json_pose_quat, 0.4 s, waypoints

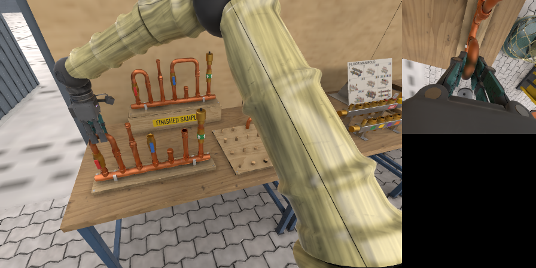R 744 211 241, 0 0 -100, -100 -3 0, 21. Base. Head -14 37. Camera 135 -21 651, 78 -19 -60, -24 -97 0
{"arm": {"position": [0.744, 0.211, 0.241], "rotation": [0.001, -0.718, 0.696, -0.001], "gripper": 0.021}, "base": [0.000, 0.000, 0.000], "head": [-0.243, 0.644]}

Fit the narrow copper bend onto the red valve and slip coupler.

{"arm": {"position": [0.743, 0.212, 0.221], "rotation": [0.001, -0.715, 0.699, -0.001], "gripper": 0.000}, "head": [-0.242, 0.645]}
